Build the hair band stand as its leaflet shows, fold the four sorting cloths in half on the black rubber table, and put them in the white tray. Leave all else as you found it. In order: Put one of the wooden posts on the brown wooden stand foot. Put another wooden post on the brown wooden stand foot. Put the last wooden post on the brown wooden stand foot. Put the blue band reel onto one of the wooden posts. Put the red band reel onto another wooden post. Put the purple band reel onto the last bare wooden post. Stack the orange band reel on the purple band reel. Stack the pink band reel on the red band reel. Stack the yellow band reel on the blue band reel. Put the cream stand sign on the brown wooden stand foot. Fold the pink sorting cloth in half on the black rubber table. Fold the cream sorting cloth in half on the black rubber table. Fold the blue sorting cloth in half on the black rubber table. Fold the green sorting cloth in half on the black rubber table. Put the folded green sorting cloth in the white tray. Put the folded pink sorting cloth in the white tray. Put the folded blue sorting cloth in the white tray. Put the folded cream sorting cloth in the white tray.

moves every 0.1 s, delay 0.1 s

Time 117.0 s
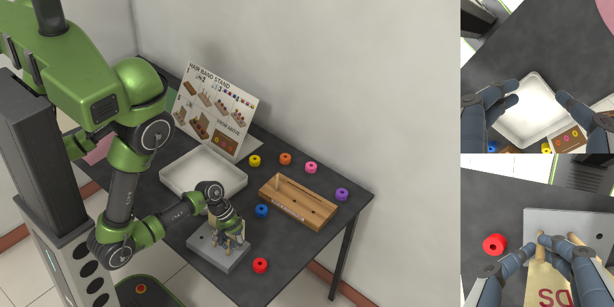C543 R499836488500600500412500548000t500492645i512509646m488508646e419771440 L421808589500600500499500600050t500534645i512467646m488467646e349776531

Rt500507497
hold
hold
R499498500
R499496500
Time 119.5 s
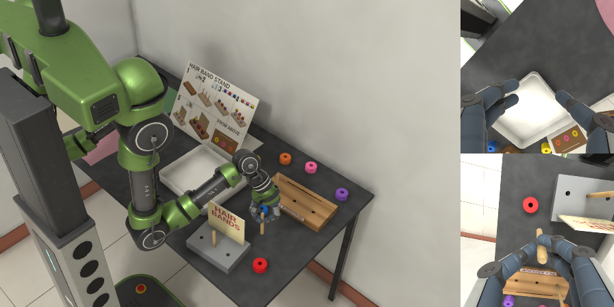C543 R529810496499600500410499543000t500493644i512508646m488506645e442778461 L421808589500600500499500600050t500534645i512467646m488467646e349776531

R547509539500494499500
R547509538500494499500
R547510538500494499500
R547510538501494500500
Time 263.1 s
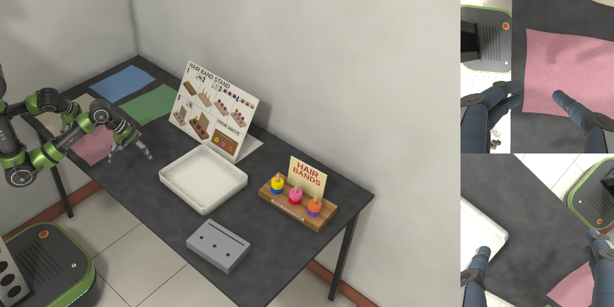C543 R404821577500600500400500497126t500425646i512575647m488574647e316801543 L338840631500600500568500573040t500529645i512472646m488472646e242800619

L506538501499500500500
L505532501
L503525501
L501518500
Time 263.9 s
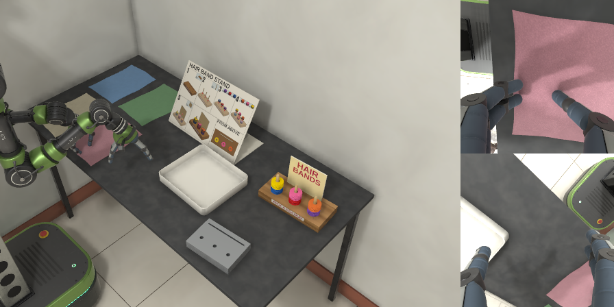C543 R404821577500600500400500497126t500425646i512575647m488574647e316801543 L341856631500600500568500573040t500529645i512472646m488472647e242800619

L499504500
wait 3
L499502500
Lm500501500
Lt500491498i500506499m500507499
L500502501t500482494i500513496m500514496
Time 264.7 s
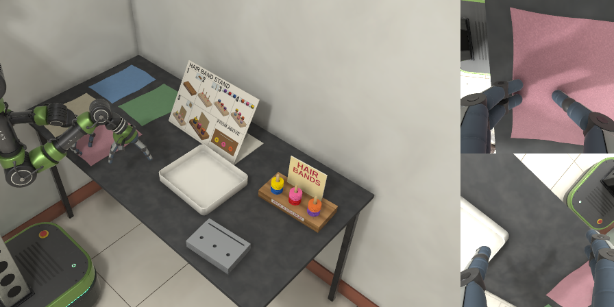C543 R404821577500600500400500497126t500425646i512575647m488574647e316801543 L341857631500600499568500573040t500529645i512472646m488472647e242800619

L501502502t500474490i500521494m500521494
Lt500478491i500519494m500521493
L502500502t500486495i500514497m500515496
L501500502t500514508i500491505m500491505
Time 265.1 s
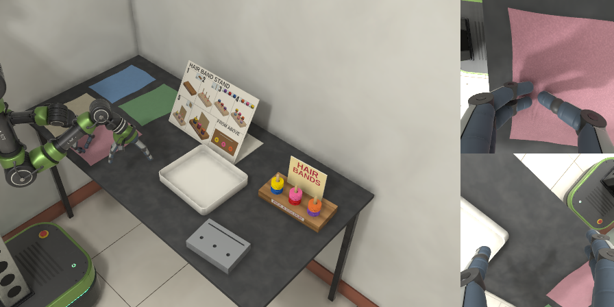C543 R404821577500600500400500497126t500425646i512575647m488574647e316801543 L341858632500600499568501573000t500506637i512489642m488489642e243800619

Lt500519510m500487506
L501499502t500515508i500490505m500490505
Li500494503m500494503
L501501502m500497501
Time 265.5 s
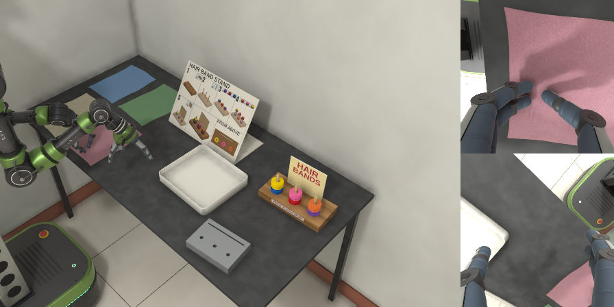C543 R404821577500600500400500497126t500425646i512575647m488574647e316801543 L342858632500600500568500573014t500515644i512485645m488484645e243800619

L501502502t500494498i500505499m500505499
L501502502t500485494i500512496m500512496
L501502502t500478489i500519493m500519493
L502502503t500480490i500519492m500517493
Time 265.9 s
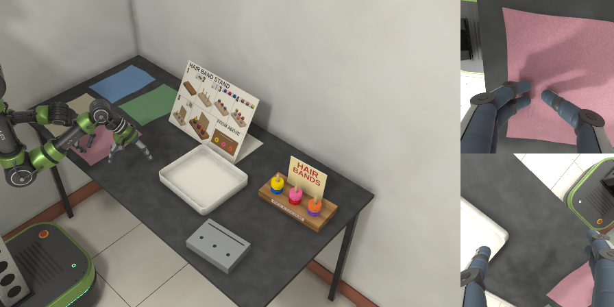C543 R404821577500600500400500497126t500425646i512575647m488574647e316801543 L342858633500600499568501573008t500511643i512485646m488487645e244800619

Li500513494m500512495
L501499502t500511506i500494503m500494503
L501498502t500504504i500500502m500499502
L501499502t500507507i500497504m500497504
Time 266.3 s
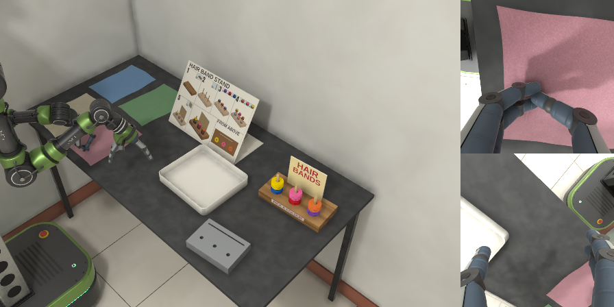C543 R404821577500600500400500497126t500425646i512575647m488574647e316801543 L343858633500600500568500573000t500502639i512495643m488495643e245800619

L501499502t500503504i500499503m500499503
L501500502t500501503i500501502m500501502
Lt500498501i500503501m500503501
Li500504500m500505500
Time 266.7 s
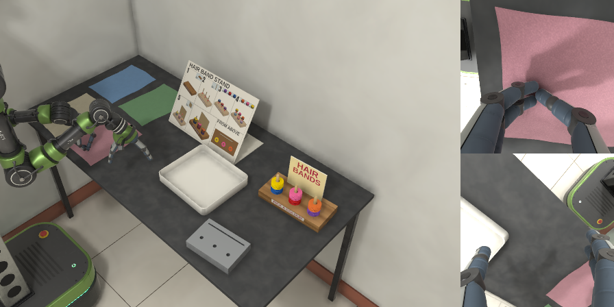C543 R404821577500600500400500497126t500425646i512575647m488574647e316801543 L344857634500600500568500573000t500507645i512493646m488493646e245800619

Lt500496501i500501500m500506500
Lt500496498i500505498m500505498
Lt500486492i500513494m500514493
Lt500478486i500521490m500522489
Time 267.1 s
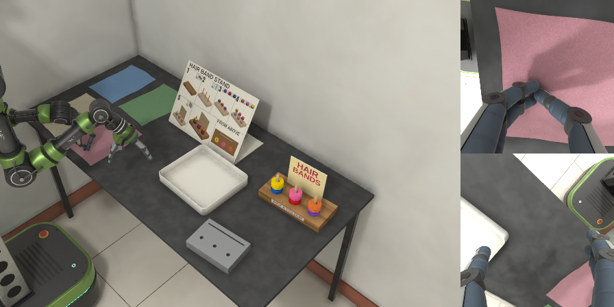C543 R404821577500600500400500497126t500425646i512575647m488574647e316801543 L344857634500600499568501573000t500504646i512494647m488493648e246800619

Lt500477485i500521489m500522489
hold
hold
Lt500481488
hold
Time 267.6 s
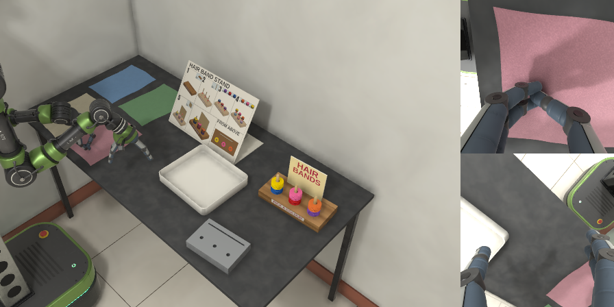C543 R404821577500600500400500497126t500425646i512575647m488574647e316801543 L344858634500600499568500573000t500499642i512498645m488498646e246800619

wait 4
L499499500
L499497500501501500500
L498495499t500488493i500512494m500512494
L498494499t500500499i500502498m500502498
L498494498t500514503i500491501m500490501
L498496498t500509503i500495501m500494501
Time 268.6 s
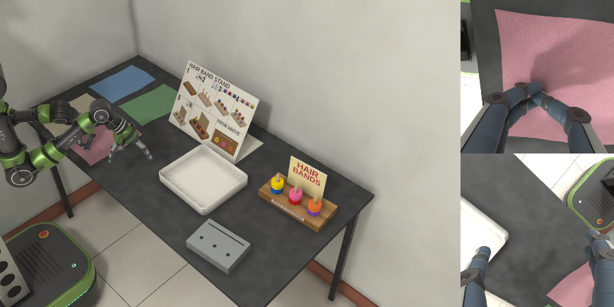C543 R404821577500600500400500497126t500425646i512575647m488574647e316801543 L344856634500600500569500572000t500501643i512497646m488497646e245800619

Lt500515502i500488501m500488501
L497499499t500506501i500495501m500495501
Lt500510500i500490500m500491500
L497499499t500503500i500496500m500497500
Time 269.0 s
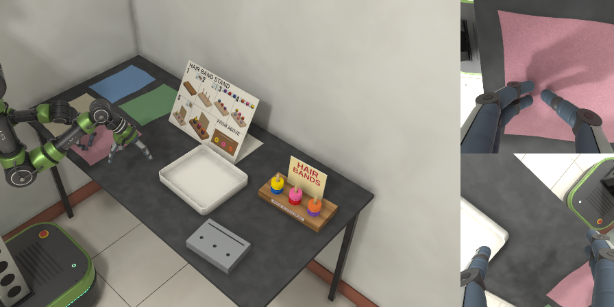C543 R404821577500600500400500497126t500425646i512575647m488574647e316801543 L343856634500600500569500572009t500514645i512488647m488487647e245800619

L498499498t500508500i500492500m500492500
Lt500503500i500496500m500496500
L498499498t500508500i500492500m500492500
Lt500503500i500497500m500496500
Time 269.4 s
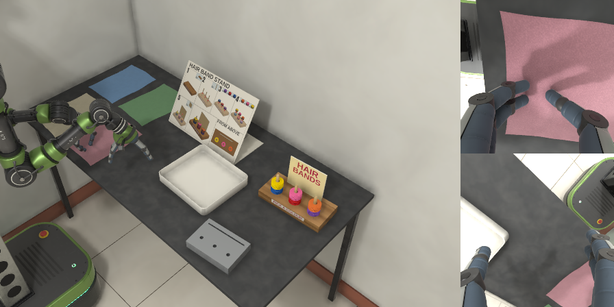C543 R404821577500600500400500497126t500425646i512575647m488574647e316801543 L343856633500600500569500572023t500520645i512481647m488481647e244800619

L498500499t500508500i500493500m500492500
L498500499t500503500i500497500m500496500
L498500498t500507500i500492500m500493500
L497500498t500503500i500496500m500497500
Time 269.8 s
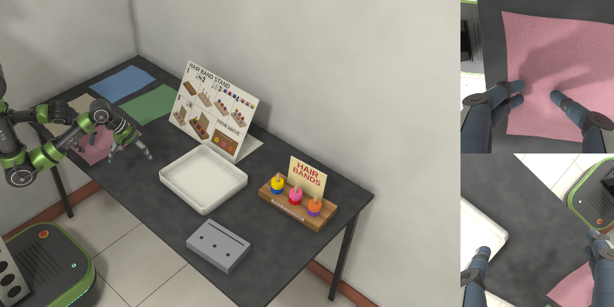C543 R404821577500600500400500497126t500425646i512575647m488574647e316801543 L343856633500600500569500572035t500527646i512475647m488474647e244800619

Lt500507500i500493500m500494500
L498501499
L498503499
L499505499
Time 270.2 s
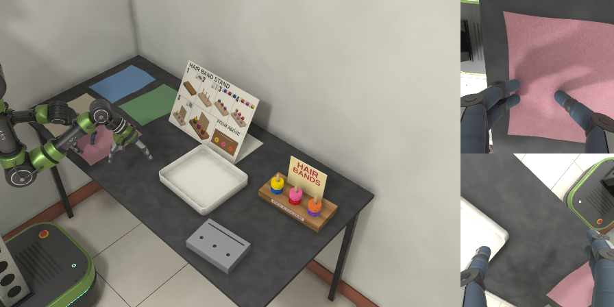C543 R404821577500600500400500497126t500425646i512575647m488574647e316801543 L342856633500600500569500572048t500533646i512468647m488468647e244800619

L499506499
L499506500
L499505500
L499506500m500499500
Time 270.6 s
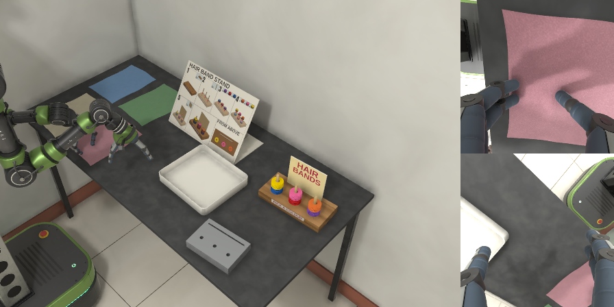C543 R404821577500600500400500497126t500425646i512575647m488574647e316801543 L342857633500600500569500572050t500534646i512467647m488467646e244800619

hold
L499506500
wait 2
Lt500496499i500503500m500502500
Lt500488498i500509499m500509499
Lt500480495i500515497m500515497
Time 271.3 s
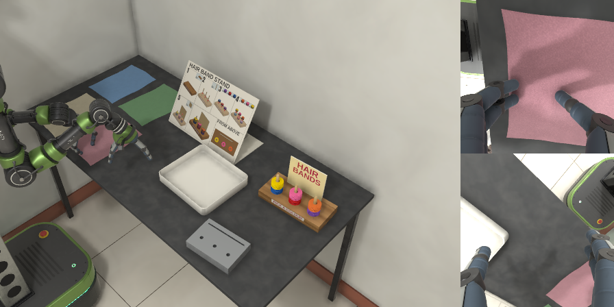C543 R404821577500600500400500497126t500425646i512575647m488574647e316801543 L342857633500600500569500572050t500534645i512467646m488467646e244800619

Lt500480494i500517497m500516497
Lt500484495i500518497m500518497
Lt500514504i500500501m500494502
R500500501 Li500500502m500489503
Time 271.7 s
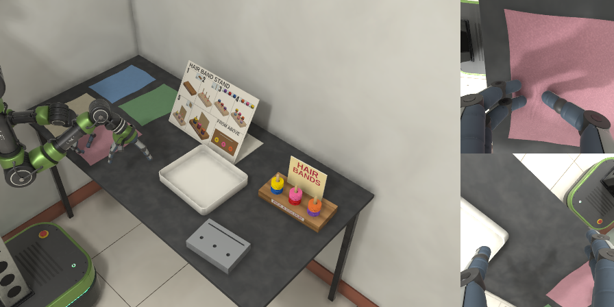C543 R404821577500600500400500497126t500425646i512575647m488574647e316801543 L342858632499600500569501572020t500513640i512470645m488481643e244800619

hold
Lt500509502i500501502m500492502
Lt500508502i500502502m500493502
Lt500507502i500503502m500493502
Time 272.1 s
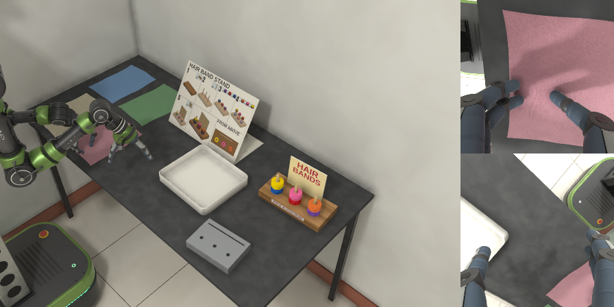C543 R404821577500600500400500497126t500425646i512575647m488574647e316801543 L342858633499600500569501572038t500527644i512468646m488474646e244800619

L500500500500500500500t500507501m500493501
Lt500507501i500504501m500493501
Lt500506501m500494501
hold
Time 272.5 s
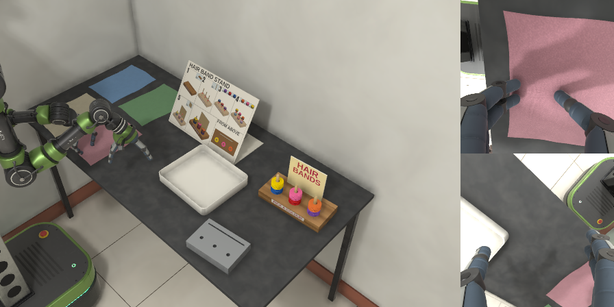C543 R404821577500600500400500497126t500425646i512575647m488574647e316801543 L342857633499600500569501572047t500533646i512468648m488468647e245800619

Lt500502500
Lt500501500i500505499m500499500
Lm500501500
Lt500499500
L499501500i500504499
Lt500498500m500502500
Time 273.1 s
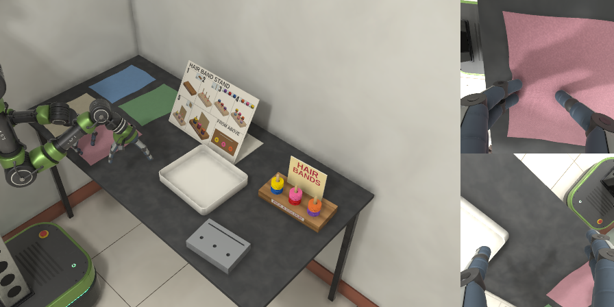C543 R404821577500600500400500497126t500425646i512575647m488574647e316801543 L342857633499600500569501572047t500534646i512472647m488467647e244800619

Lm500503500
Lt500497500i500499500m500504499
Li500497500
Lt500497499m500505499
hold
Lt500496499i500503500
Lt500487497i500510498m500509498
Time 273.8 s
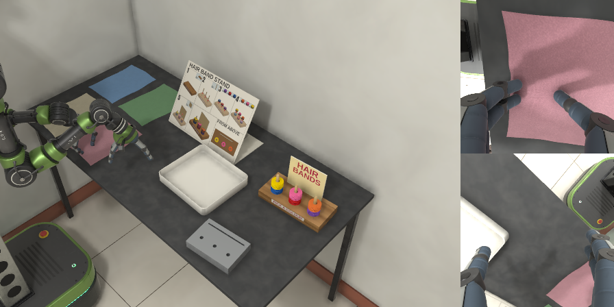C543 R404821577500600500400500497126t500425646i512575647m488574647e316801543 L342857633499600500569501572043t500531645i512471646m488470646e244800619

Lt500478493i500517496m500516496
Lt500479493i500517495m500517496
Lt500507503i500495502m500496502
hold
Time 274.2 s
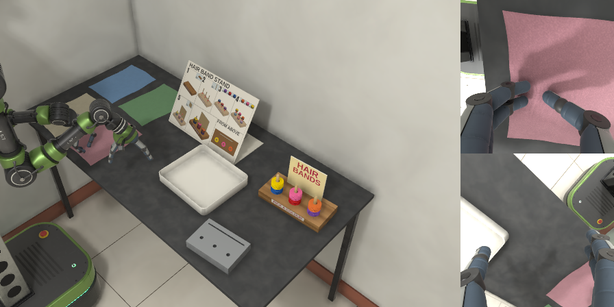C543 R404821577500600500400500497126t500425646i512575647m488574647e316801543 L342858633499600500569501572011t500512640i512485643m488483643e244800619

hold
Li500494501
Lt500504501i500496501m500496501
L499499500t500502500i500498500m500499500
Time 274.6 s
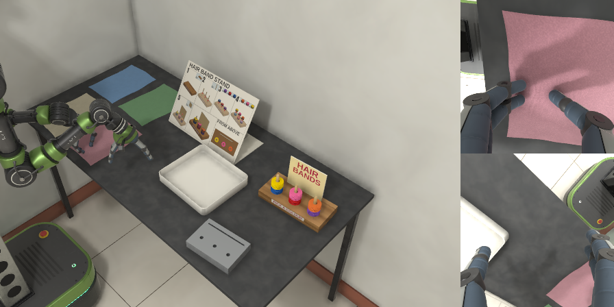C543 R404821577500600500400500497126t500425646i512575647m488574647e316801543 L342857633499600500569501572032t500525645i512476646m488475646e244800619

L499498500
L500496501499499500500t500503500i500497500m500497500
L500495501i500498500m500498500
L500495501t500503500i500497500m500497500
L500496502499500500500m500497500
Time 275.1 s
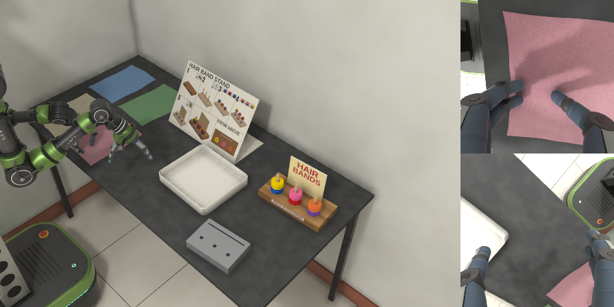C543 R404821577500600500400500497126t500425646i512575647m488574647e316801543 L342857633499600499569501573038t500528645i512473647m488473646e244800619

L501498502t500502500i500497500
L501499502t500504500i500496500m500496500
L501499502t500503500i500497500m500498500
L501499502t500505500i500495500m500495500
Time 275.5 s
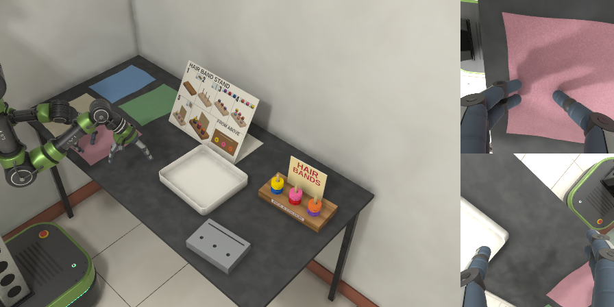C543 R404821577500600500400500497126t500425646i512575647m488574647e316801543 L343856633499600499569502573044t500531645i512470647m488470646e245800619

Lt500502500i500498500m500497500
L501500502t500506500i500494500m500494500
Lt500502500i500498500m500497500
L501500502t500506500i500493500m500494500
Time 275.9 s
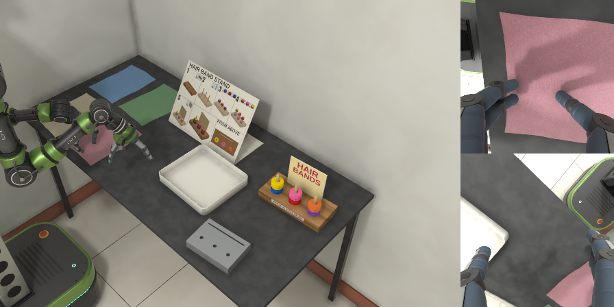C543 R404821577500600500400500497126t500425646i512575647m488574647e316801543 L343856634499600498569502573052t500535645i512466647m488466646e246800619

Lt500502500i500497500m500498500
L500501501t500505500i500495500m500495500
L500503501m500497500
L500504501
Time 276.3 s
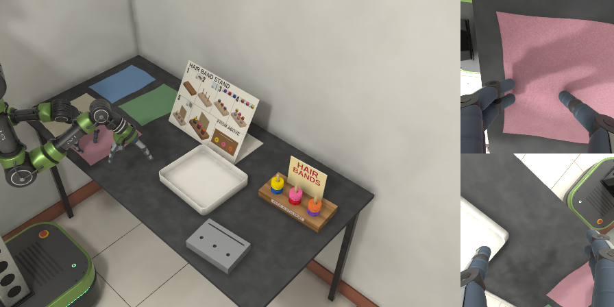C543 R404821577500600500400500497126t500425646i512575647m488574647e316801543 L344856634499600498569502573061t500539645i512461647m488462646e246800619

L499505500
L499505500
L499505500
hold
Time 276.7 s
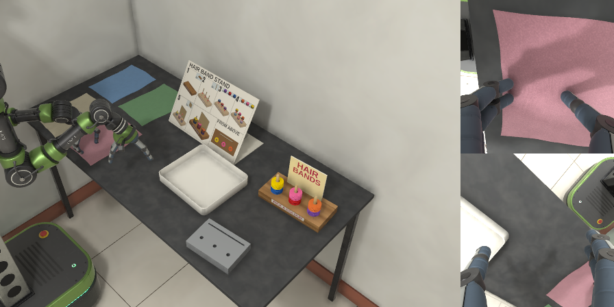C543 R404821577500600500400500497126t500425646i512575647m488574647e316801543 L344857635499600499569502573065t500542645i512459647m488460646e246800619

hold
hold
Lt500499500i500502500m500502500
Lt500494500i500504500m500504500
Lt500487498i500510499m500510499
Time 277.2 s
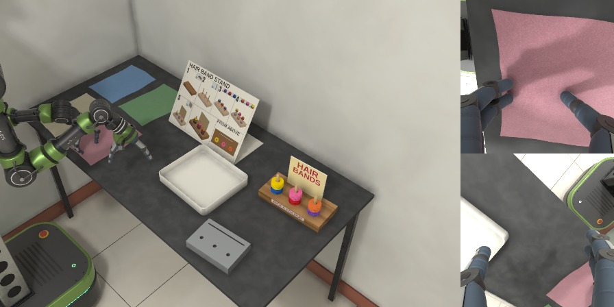C543 R404821577500600500400500497126t500425646i512575647m488574647e316801543 L344857635500600499569501573065t500541645i512459646m488459646e246800619

Lt500481497i500515498m500515498
Lt500480496i500516498m500515498
Lt500484497i500516498m500513498
Lt500493499i500513499m500509499
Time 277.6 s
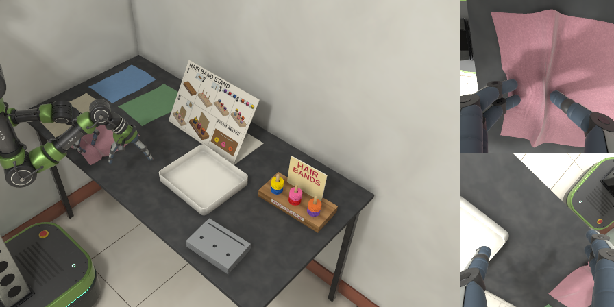C543 R404821577500600500400500497126t500425646i512575647m488574647e316801543 L344858635499600498569502573037t500523642i512466645m488471645e246800619

Lt500501501i500508500m500503500
Lt500510503i500501501m500495502
Lt500516503i500496501m500489502
Lt500514503i500495501m500489502
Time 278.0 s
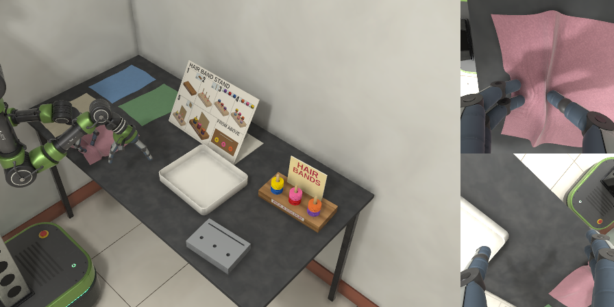C543 R404821577500600500400500497126t500425646i512575647m488574647e316801543 L344858635499600498569502573034t500523643i512469645m488475645e247800619

Lt500514502i500495501m500489501
Lt500513502i500495501m500490501
Lt500513502
Lt500512502i500496501m500493501
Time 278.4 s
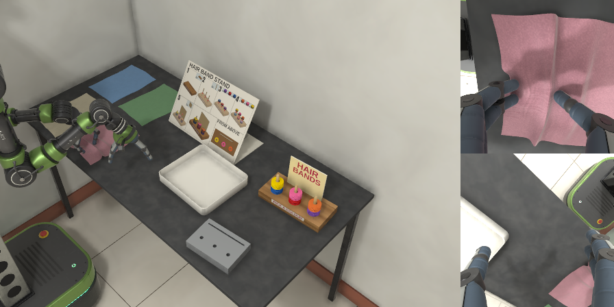C543 R404821577500600500400500497126t500425646i512575647m488574647e316801543 L344858635499600499569502573049t500533645i512466646m488466646e246800619

Lt500511502i500496501
Lt500506501i500499501m500499501
Lt500496500i500504500m500504500
Lt500486497i500510498m500511498
Lt500478494i500517496m500517496
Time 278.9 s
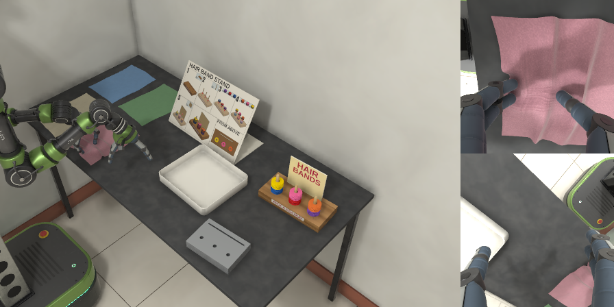C543 R404821577500600500400500497126t500425646i512575647m488574647e316801543 L344857635500600499569501573054t500535646i512465647m488463647e246800619

Lt500476493i500519496m500518496
Lt500481494i500518496m500515497
Lt500494500i500511499m500507500
Lt500501502i500505500m500502501
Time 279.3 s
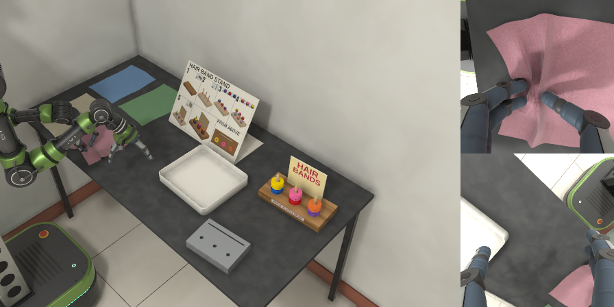C543 R404821577500600500400500497126t500425646i512575647m488574647e316801543 L344858635499600498569502573014t500512639i512480643m488481643e246800619

Lt500506504i500498502m500498502
Lt500512504i500492502m500493502
Lt500517504i500488503m500489503
Lt500516504i500487503m500488503
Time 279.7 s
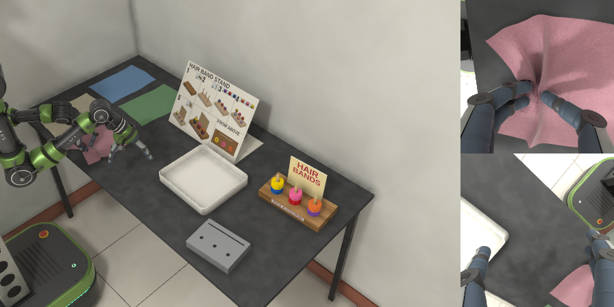C543 R404821577500600500400500497126t500425646i512575647m488574647e316801543 L344858635499600498569502573014t500514642i512484644m488482644e246800619

Lt500516503i500488503m500488503
Lt500513502i500489502m500490502
Lt500512501i500491501m500491501
Lt500508501i500493501m500494501
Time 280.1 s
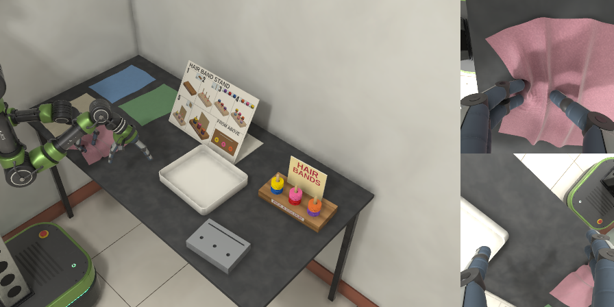C543 R404821577500600500400500497126t500425646i512575647m488574647e316801543 L344857635499600499569501573037t500527645i512474646m488474646e246800619

Lt500500501i500500501m500500501
Lt500488498i500509499m500509499
Lt500477493i500517496m500517496
Lt500472489i500522493m500522493
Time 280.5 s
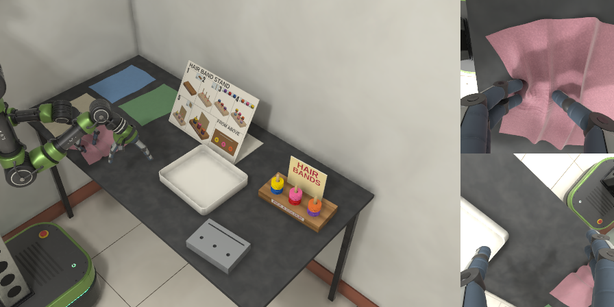C543 R404821577500600500400500497126t500425646i512575647m488574647e316801543 L344857635499600498569502573036t500526645i512473646m488473646e246800619

Lt500483494i500518495m500518495
Lt500497500i500507499m500507499
Lt500506505i500499502m500499502
Lt500507505i500497503m500497503
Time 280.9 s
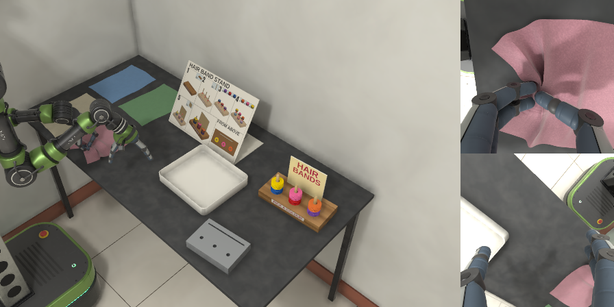C543 R404821578500600500400500497126t500425646i512575647m488574647e316801543 L344858635499600498569502573000t500507638i512490642m488490642e246800619

Lt500506504
Lt500506503i500496502m500497502
Lt500505503i500497502m500497502
Lt500505503i500497502
Lt500496499i500504499m500504499
Lt500484492i500514494m500514494
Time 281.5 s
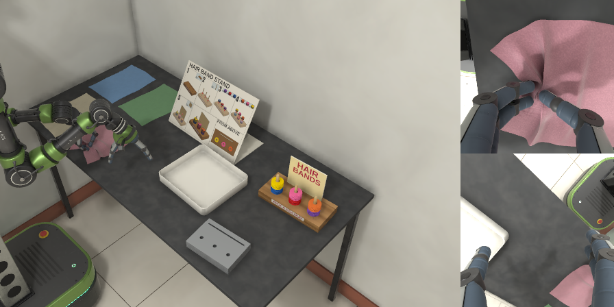C543 R404821577500600500400500497126t500425646i512575647m488574647e316801543 L344858635499600499569502573006t500511642i512488645m488488645e246800619

Lt500473482i500524488m500524488
Lt500475483i500523488m500523488
Li500521489m500522489
hold
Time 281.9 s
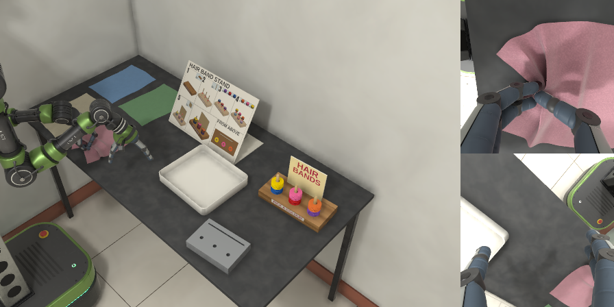C543 R404821577500600500400500497126t500425646i512575647m488574647e316801543 L344858635499600498569502573000t500505640i512494643m488493643e246800619

hold
L499499500
L499498500
L499495500
L500492500
L500489500t500476485
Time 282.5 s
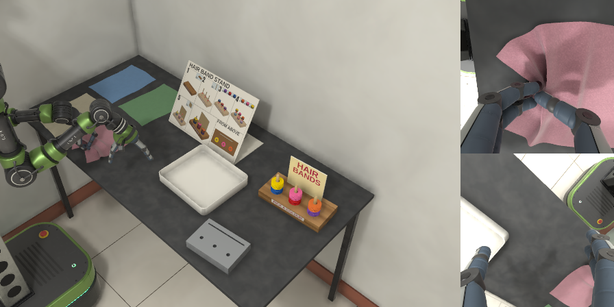C543 R404821577500600500400500497126t500425646i512575647m488574647e316801543 L344858635499600498569502573000t500505640i512494643m488494643e246800619

L501486501
L501484502
L502483503i500520489m500522488
L503481504501500500500t500476484i500521489
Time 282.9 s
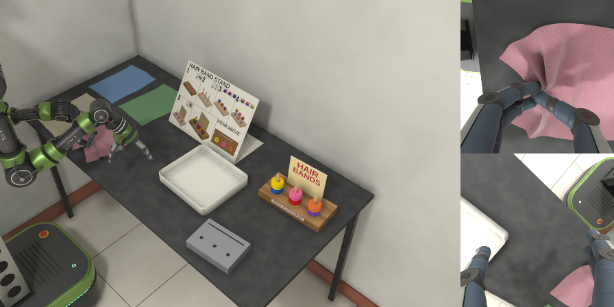C543 R404821577500600500400500497126t500425646i512575647m488574647e316801543 L344854635499600498569502573000t500505640i512494643m488493643e247800619

L504478505
L504478505
L504479505501500499500
L503484504
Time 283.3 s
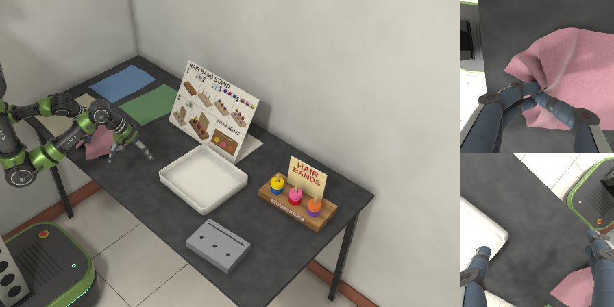C543 R404821577500600500400500497126t500425646i512575647m488574647e316801543 L346848636499600499569501573000t500505640i512495643m488493643e248800620

L502489503
hold
hold
L499498500
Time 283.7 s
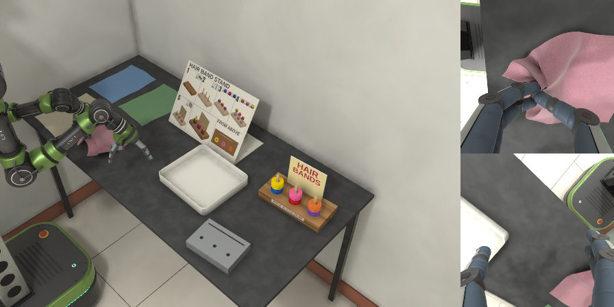C543 R404821577500600500400500497126t500425646i512575647m488574647e316801543 L347844638500600500569500573000t500505640i512495643m488493643e250800620

hold
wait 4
L500498501
L501495502
L502490504
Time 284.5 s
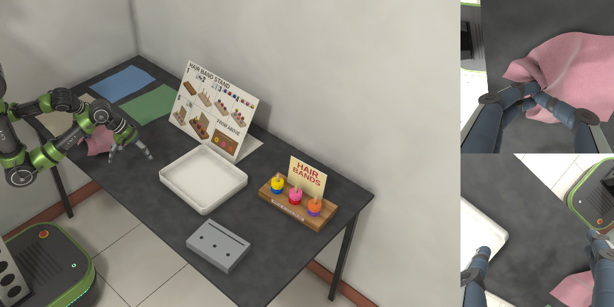C543 R404821577500600500400500497126t500425646i512575647m488574647e316801543 L347844638500600500569500573000t500505640i512495643m488493643e250800620

L504485505
L506481507
L508478509
L510478511
